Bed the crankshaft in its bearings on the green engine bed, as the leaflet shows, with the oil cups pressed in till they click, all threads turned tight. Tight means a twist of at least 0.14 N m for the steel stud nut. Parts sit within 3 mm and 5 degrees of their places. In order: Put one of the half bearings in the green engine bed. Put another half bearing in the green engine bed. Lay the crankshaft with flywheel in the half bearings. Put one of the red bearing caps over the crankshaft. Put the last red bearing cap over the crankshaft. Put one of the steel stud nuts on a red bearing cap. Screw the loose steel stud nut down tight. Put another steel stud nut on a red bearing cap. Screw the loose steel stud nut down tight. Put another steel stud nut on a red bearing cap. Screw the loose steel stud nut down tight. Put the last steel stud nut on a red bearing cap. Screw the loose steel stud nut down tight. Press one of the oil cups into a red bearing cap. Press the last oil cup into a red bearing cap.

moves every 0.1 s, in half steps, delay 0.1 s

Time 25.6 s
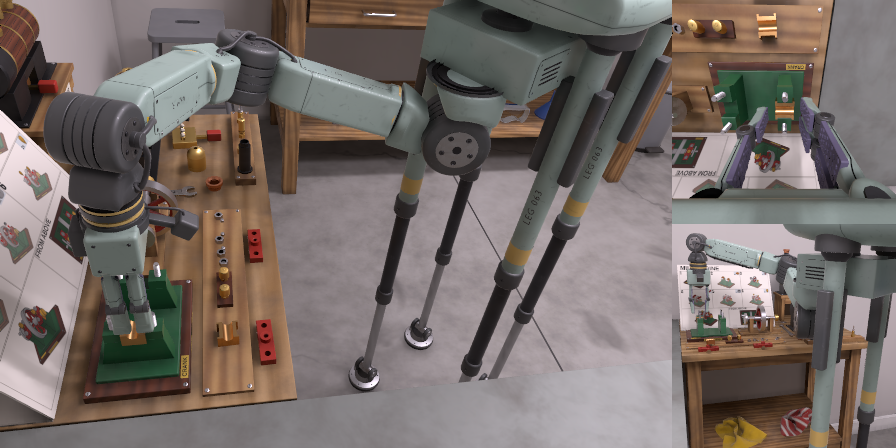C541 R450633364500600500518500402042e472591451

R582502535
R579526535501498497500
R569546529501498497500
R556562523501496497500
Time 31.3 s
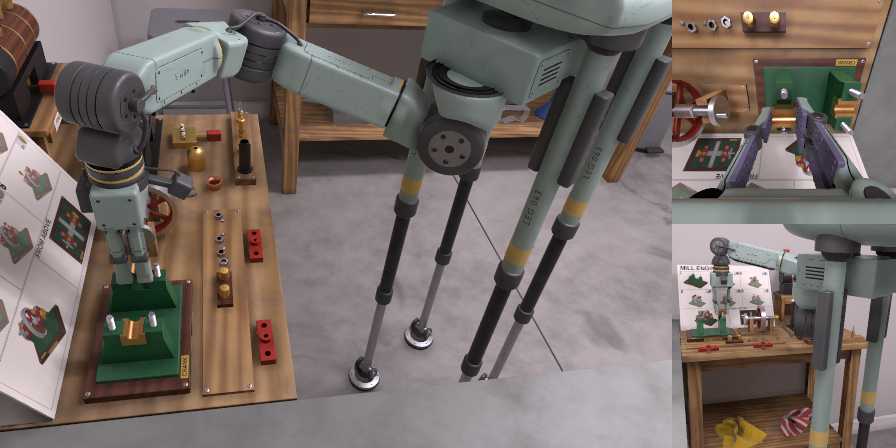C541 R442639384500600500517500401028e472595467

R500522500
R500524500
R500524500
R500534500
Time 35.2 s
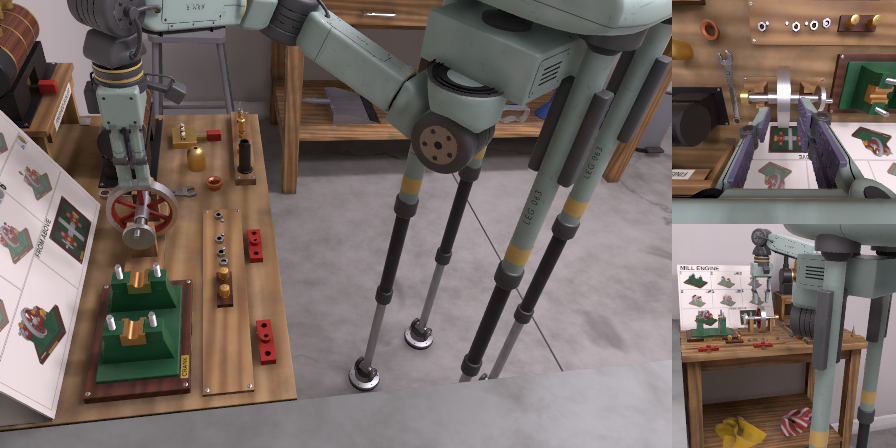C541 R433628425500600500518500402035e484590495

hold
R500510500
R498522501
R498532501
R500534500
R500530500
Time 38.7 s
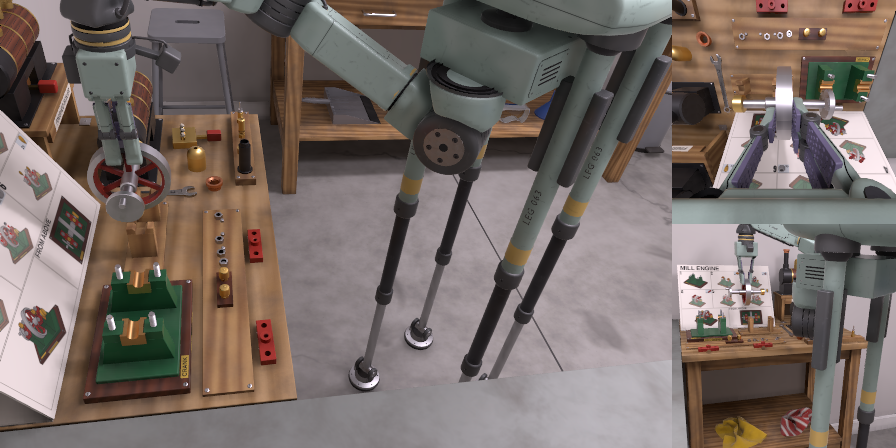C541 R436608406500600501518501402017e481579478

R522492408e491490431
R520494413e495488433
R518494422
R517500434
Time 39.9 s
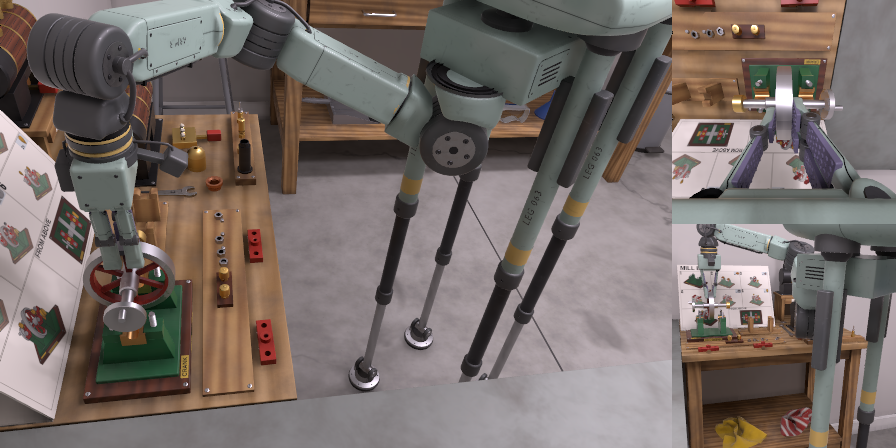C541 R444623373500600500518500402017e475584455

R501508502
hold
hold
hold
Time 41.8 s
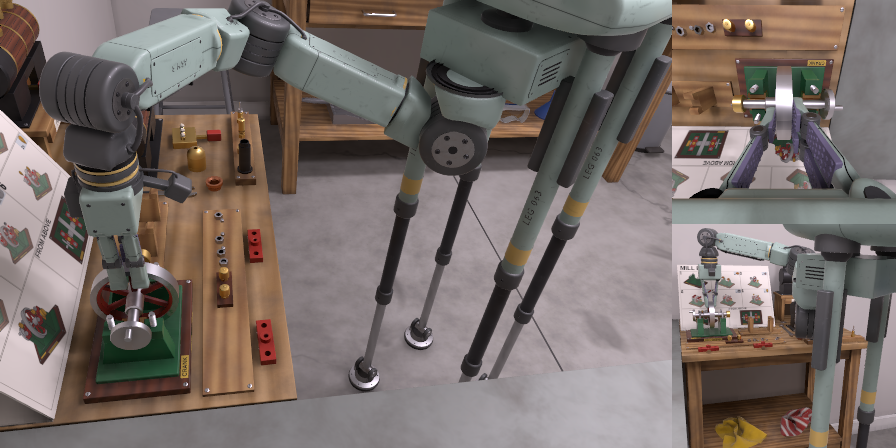C541 R444631373500600500518500402017e474587457

R502508499
R502506499
R500502500
R500504500
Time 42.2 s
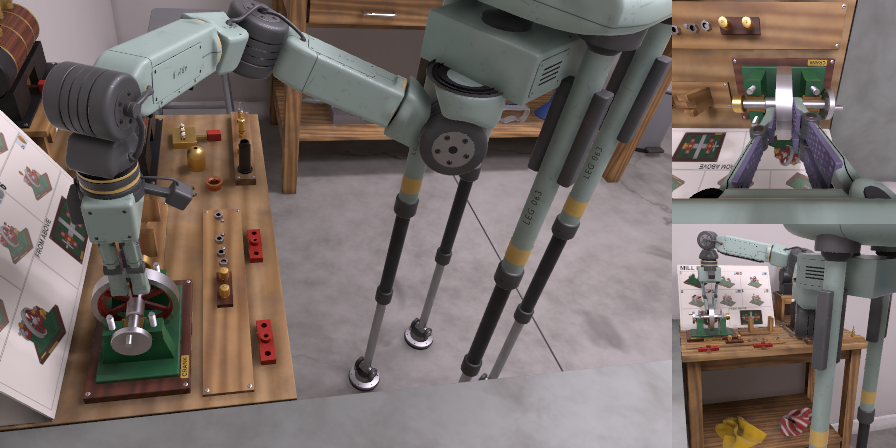C541 R444633373500600500518500402017e473588457

hold
hold
R500494500
hold
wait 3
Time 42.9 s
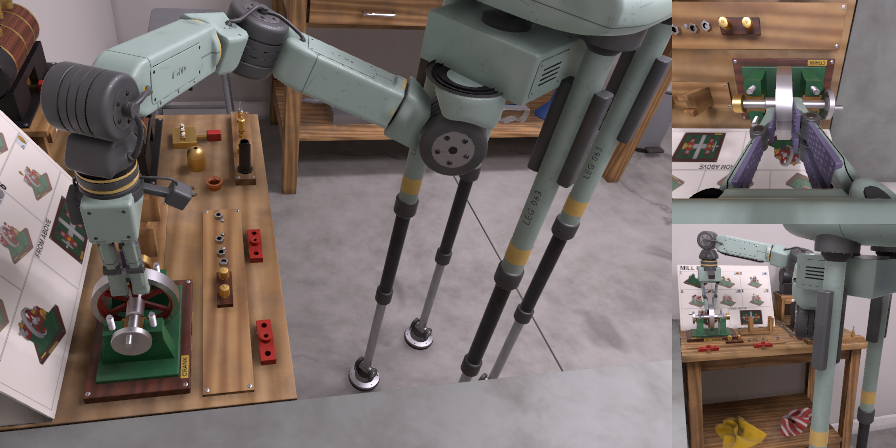C541 R444633373500600500518500402017e473588457

hold
hold
hold
R500498500500500500515
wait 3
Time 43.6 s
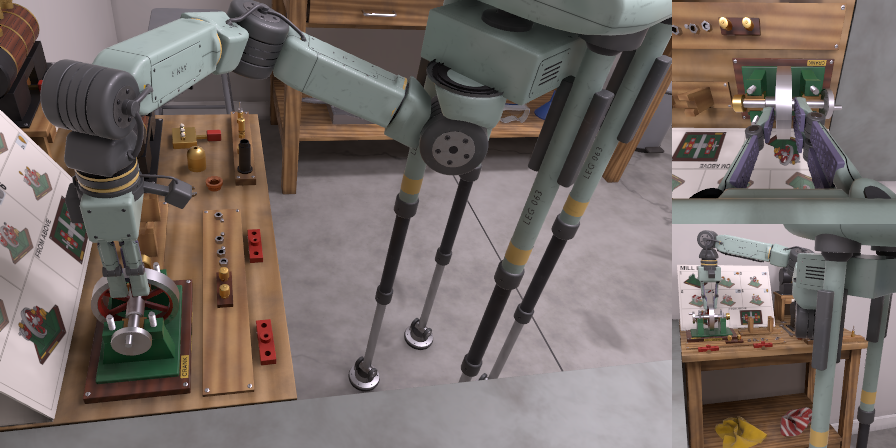C541 R444632373500600500518500402029e473588457

R501502502
hold
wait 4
R499502498
hold
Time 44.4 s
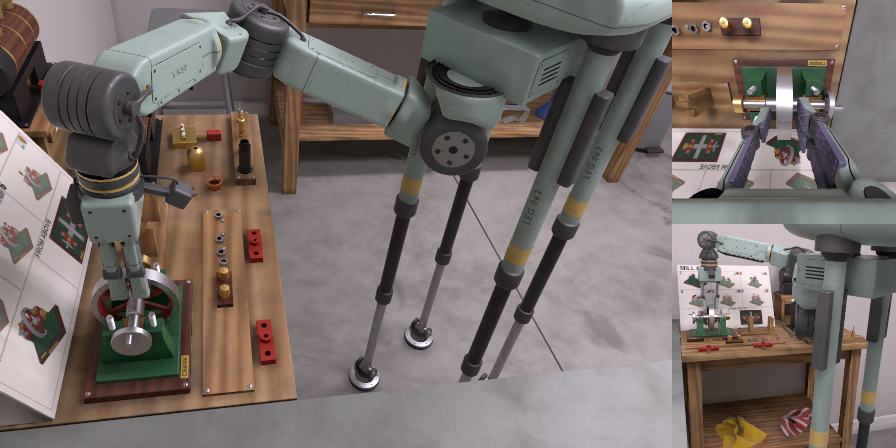C541 R444633373500600500518500402032e473588457

hold
hold
R500494500
R503488501
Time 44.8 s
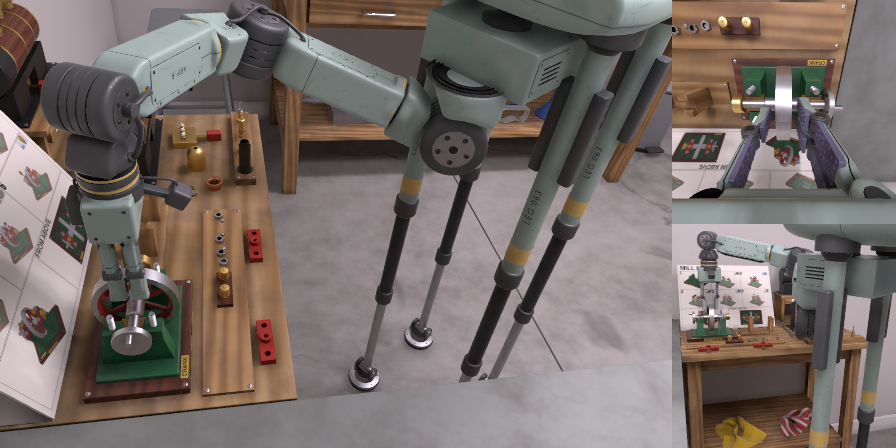C541 R444633373500600500518500402032e473588457

R507470500
R516456500500500500540
R537458499500500500540
R559474502500500500540
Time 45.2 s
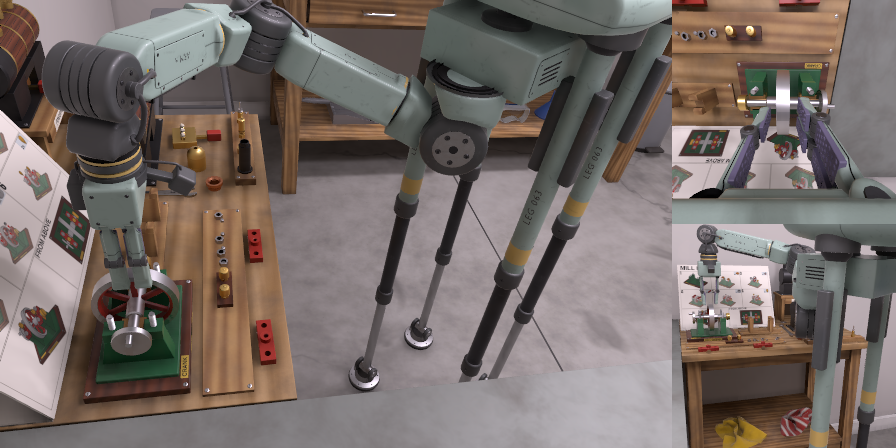C541 R448625373500600500518500402039e475584457

R581488503500498500540
R594498502500498500539
R594508502
R587520502
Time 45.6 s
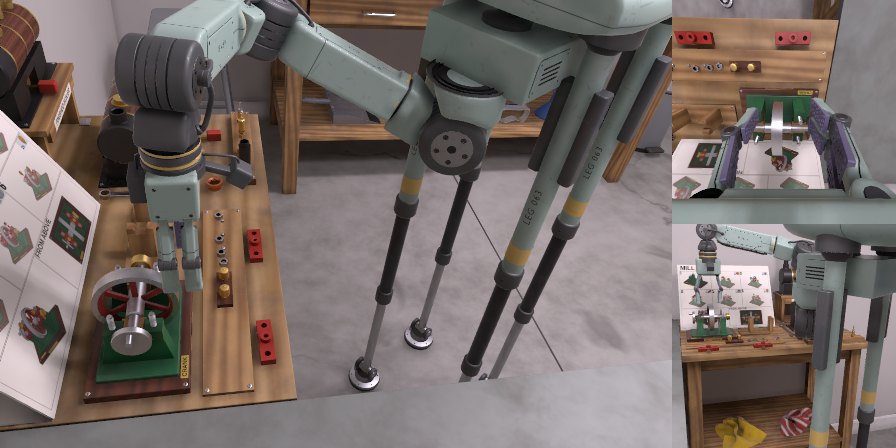C541 R466624373499600500519500402074e476581462

R570542500501498497500
R559566502
R549580501
R547582500
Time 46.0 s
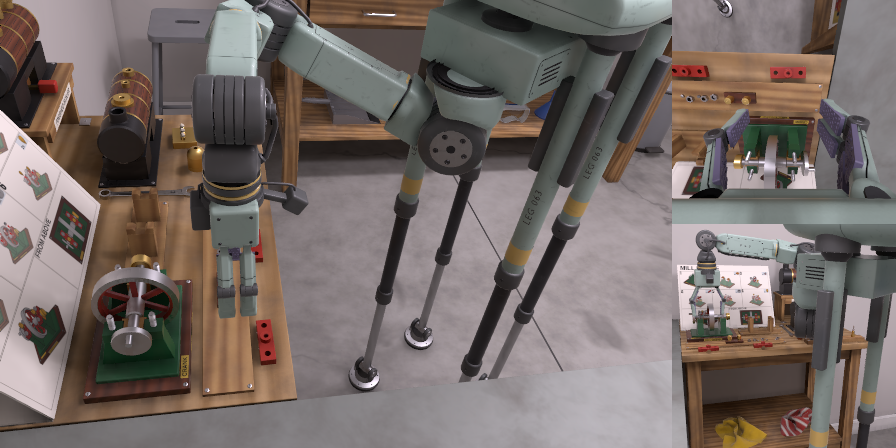C541 R478634374499600500519501402086e475583463

R539576500499498498500e492522502
R532566502
R522554501
R512542500
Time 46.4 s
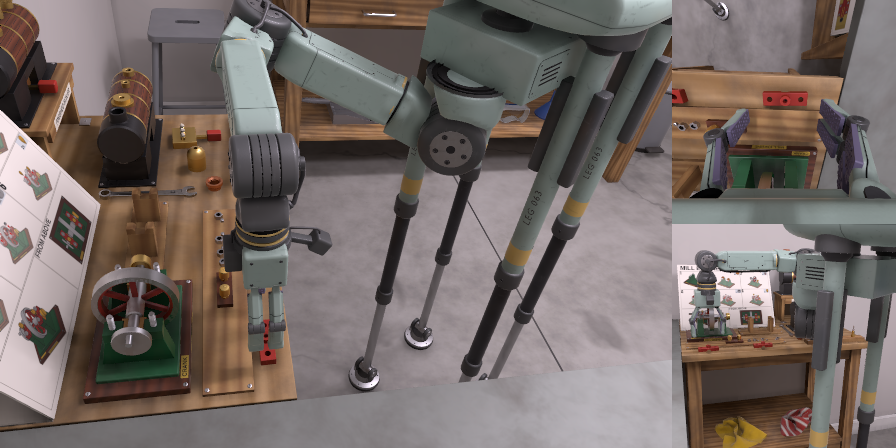C541 R487651374500600500520500402086e473589463

R504530500
R500518500
R500508500
hold
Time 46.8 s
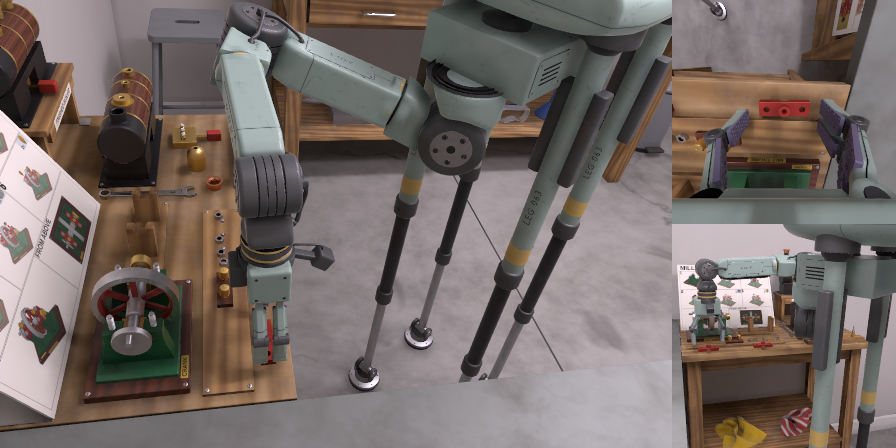C541 R487656374500600500520500402086e473591463

hold
R500500500
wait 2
R500510500
R500520500
R500524500
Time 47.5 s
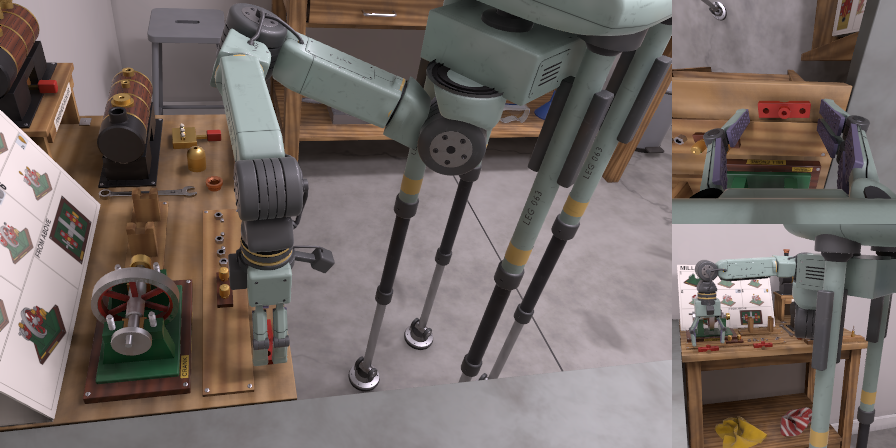C541 R487658374500600500520500402086e472592463

R502520499
hold
R500504500
hold
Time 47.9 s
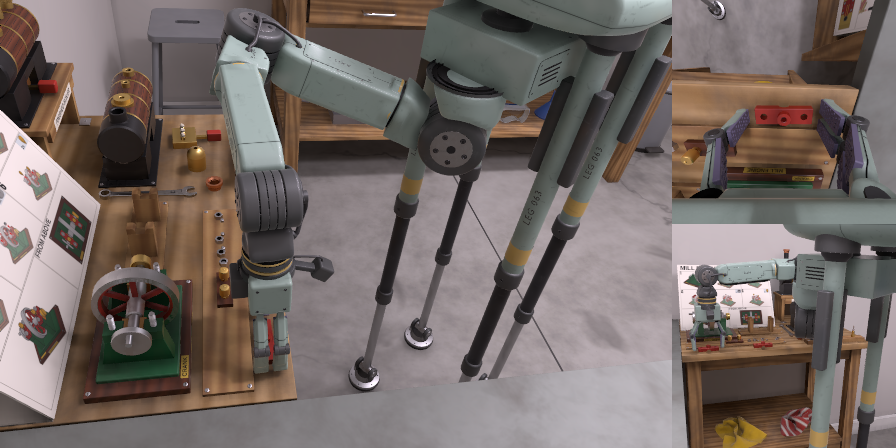C541 R487660374500600500520500402086e472594463

R500500500500500500479
hold
hold
hold
hold
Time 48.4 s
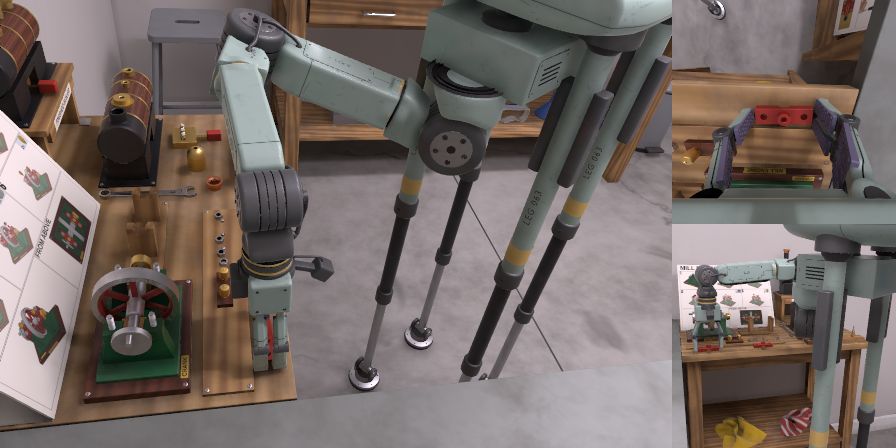C541 R487660374500600500520500402072e472594463

hold
R498500501500500500492
hold
hold
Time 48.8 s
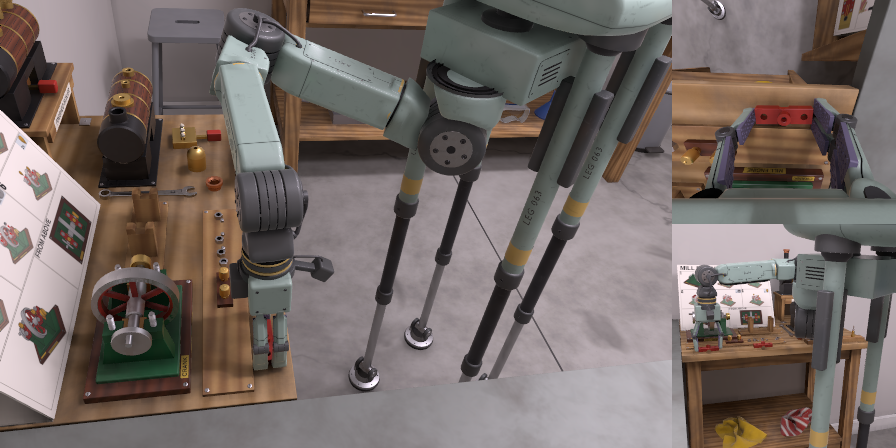C541 R487660374500600500520500402072e472594463

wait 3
R500490500
R500476500
R497454499500504500500
R493436497500512500500
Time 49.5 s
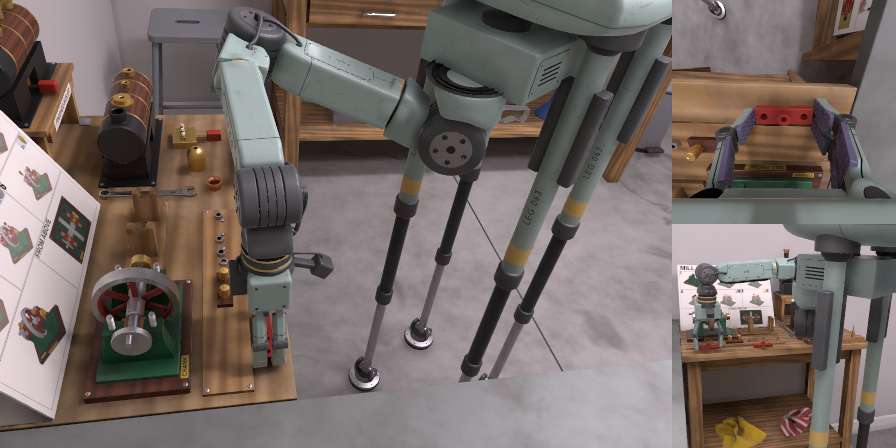C541 R487658374500600500520500402071e472593463

R483432494500526500500
R474432492500540500500e506480494
R466436490500552500500e502492492
R461432489500562500500e507480489
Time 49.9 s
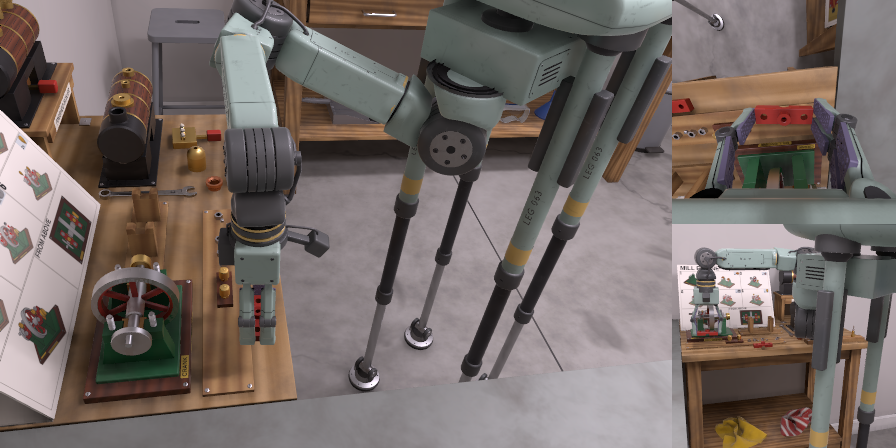C541 R484645373500600500503500400071e474587463

R459432490501564502500
R459430490501564502500e509472483
R453436488500566500500e504486479
R448446487500566500500e505484476
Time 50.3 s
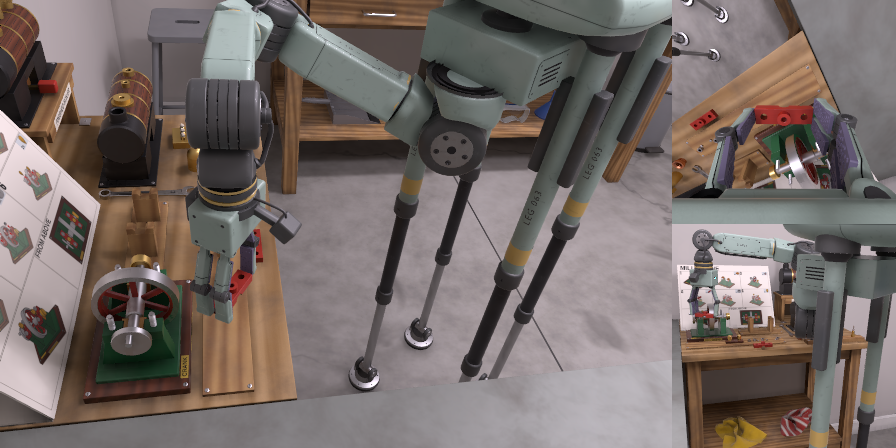C541 R475630371500600500457500409071e476582460

R439466483500566500500e508480474
R430482481501564502500
R427496479499562503500
R429500479499558503500
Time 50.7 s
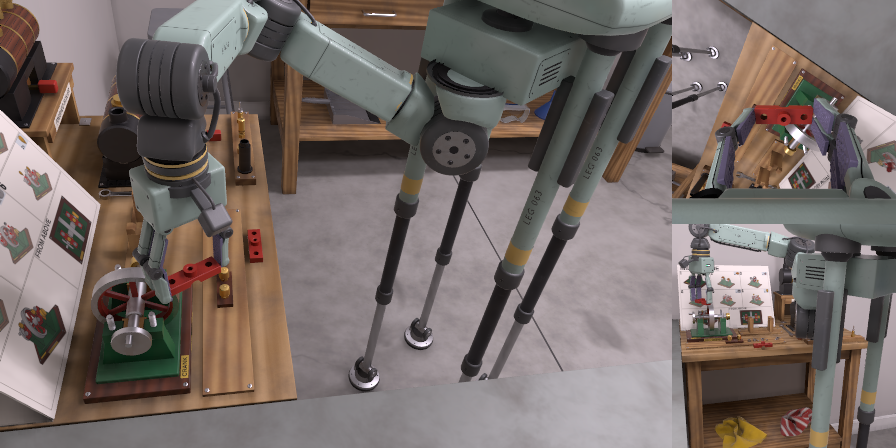C541 R463622367501600501420501440071e477579454

R437502484499550503500
R448504487498542501500
R462514490498530501500
R475522494501520502500
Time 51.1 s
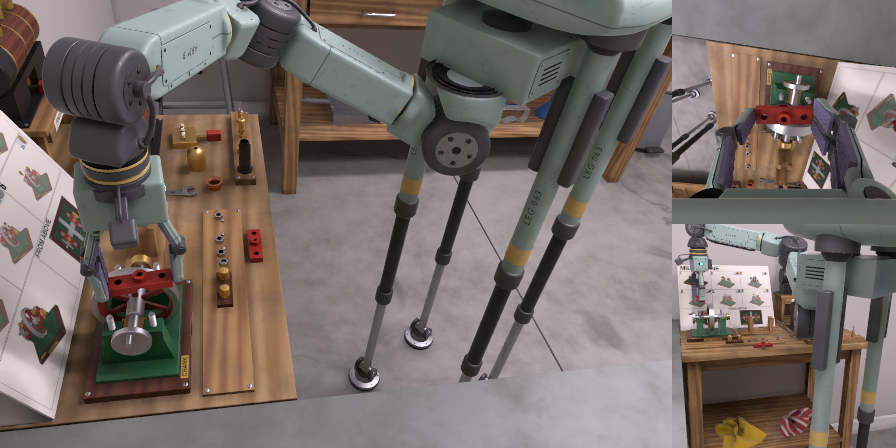C541 R449622364501600500404501474071e477579448

R488522496501510502500
R496516498
R500510500
hold
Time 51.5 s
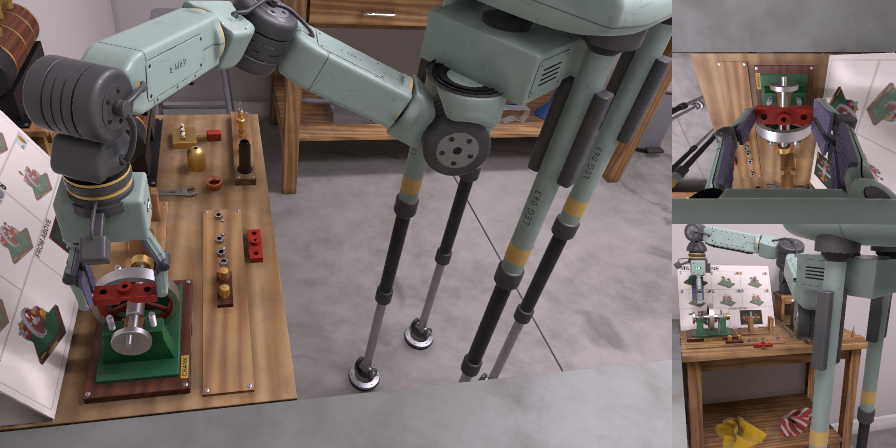C541 R446627363500600500401500483071e476580446

hold
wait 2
R500508500
R500520500
R500528500
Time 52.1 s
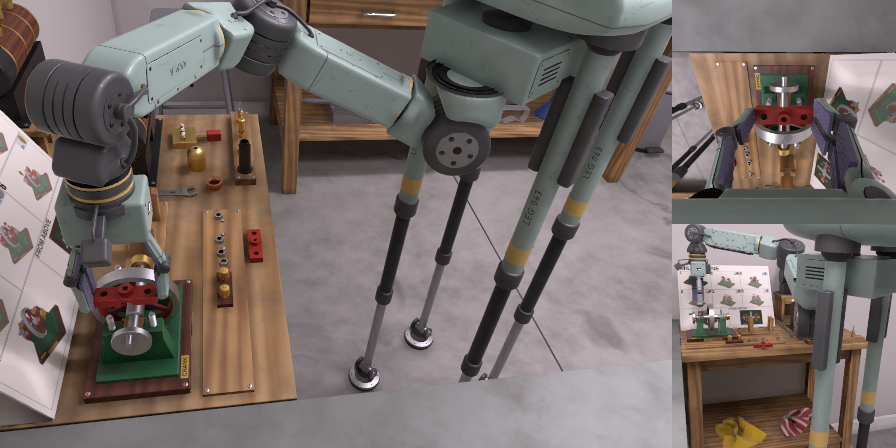C541 R446628363500600500402500483071e476581447

R500530500
R500526500
R500524500
R500524500
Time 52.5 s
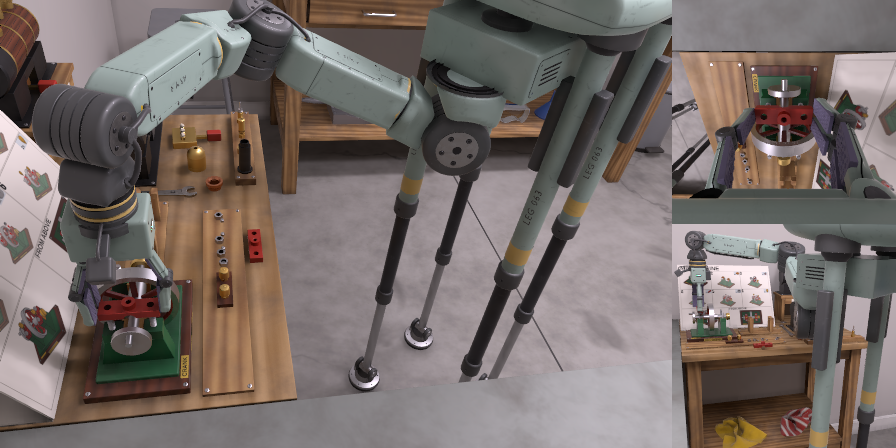C541 R446634363500600500402500483071e475584447

R500526500
R500524500
R500518500
hold
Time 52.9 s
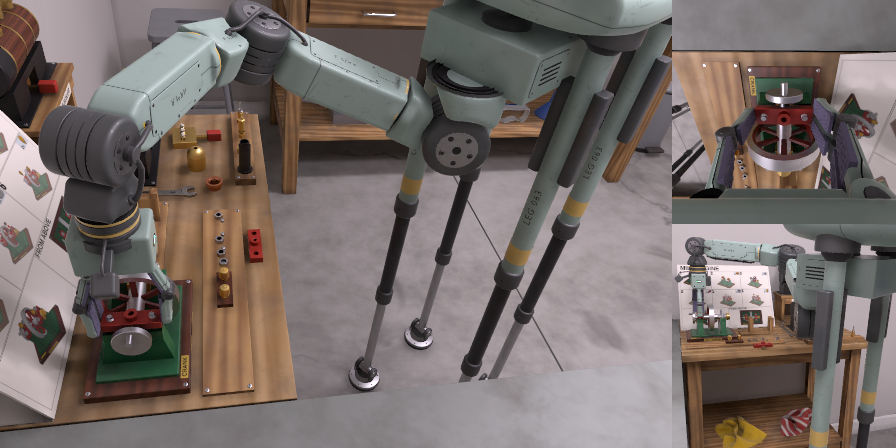C541 R446639362500600500402500483071e474586448

hold
hold
R500502500500500500510
hold
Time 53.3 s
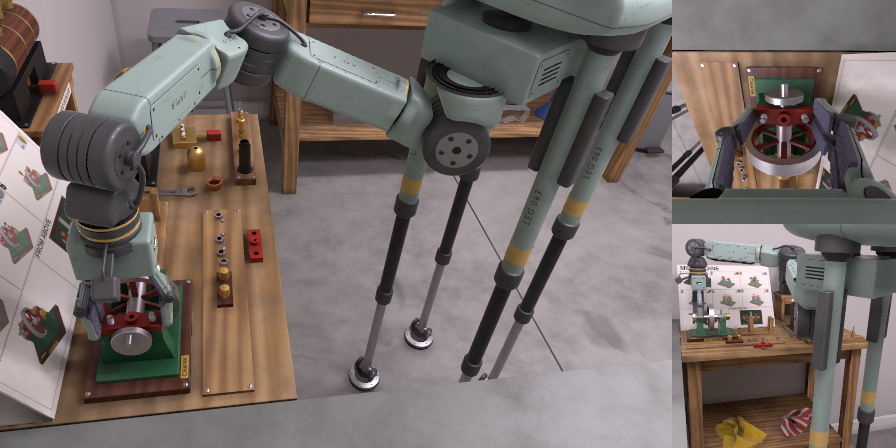C541 R446640362500600500402500483072e474586448

hold
hold
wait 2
R500490500
R500476500
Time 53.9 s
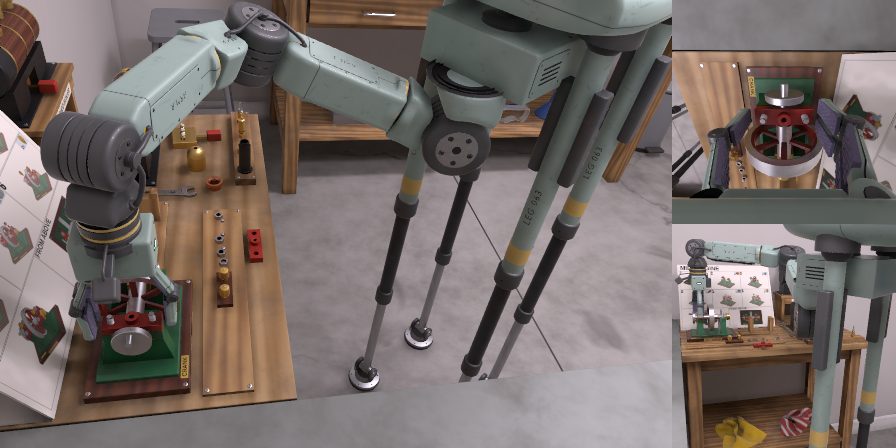C541 R446640362500600500402500483082e474586448

R500454500
R501440502
R505438509500494500500
R512448521500486500504
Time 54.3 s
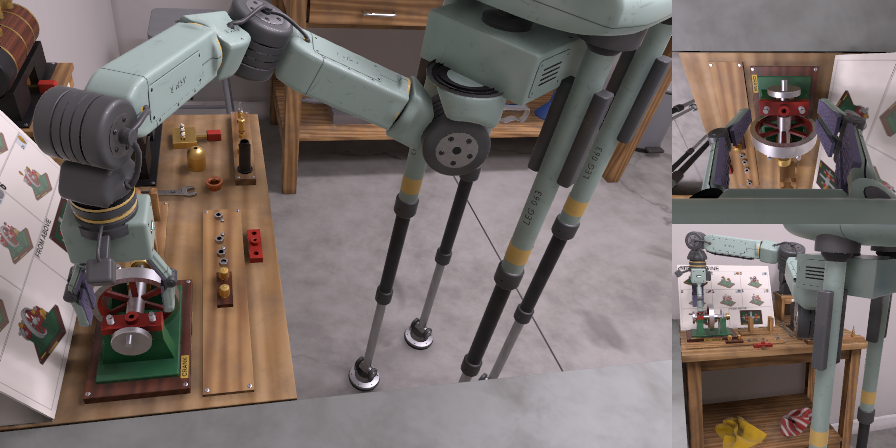C541 R446632363500600500402500483082e475583447

R522466541500472500500
R531482560500460500500
R540494579502450499500
R547500591502442499500
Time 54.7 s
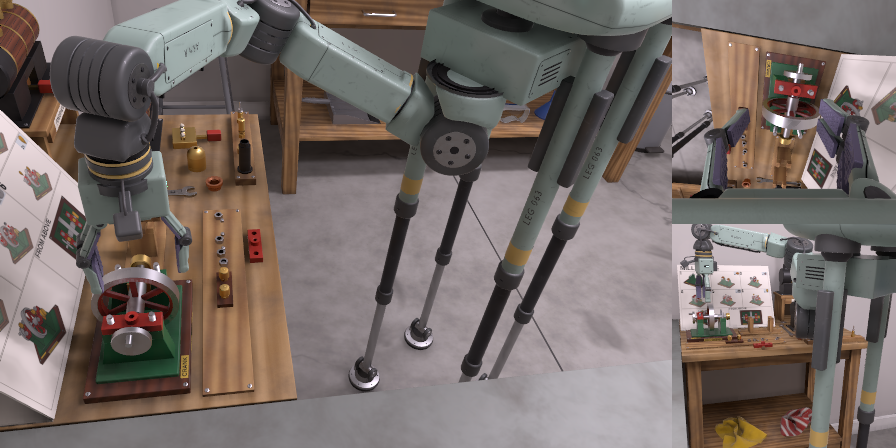C541 R451624372499600500408499461086e477579460

R550506596502436499500
R550512596501436497500
R547530591501436497500
R543550584502436499500
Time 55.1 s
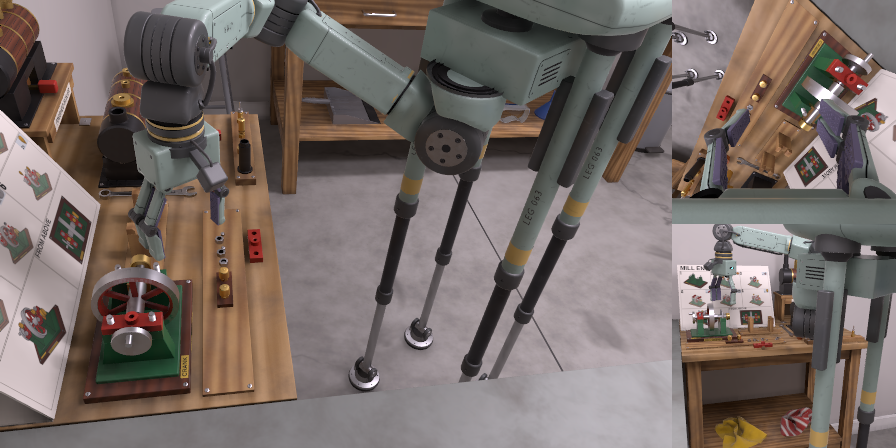C541 R461625390499600500431499428086e479582477

R541562580502436499500
R541564576501436497500
R540564574501438497500e532540577
R538564571502442499500e542520575
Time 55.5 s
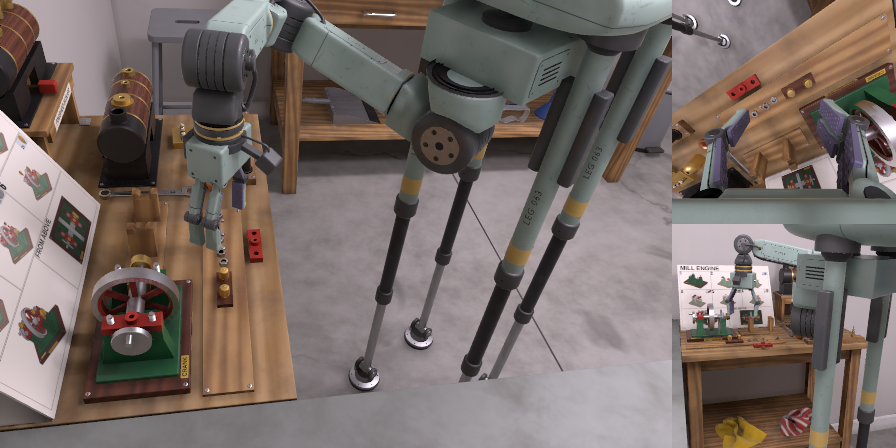C541 R469636407499600499471499404086e482594495

R534558566502448499500e539528565
R527550554502456499500
R520546537502470499500
R512540523500482500500
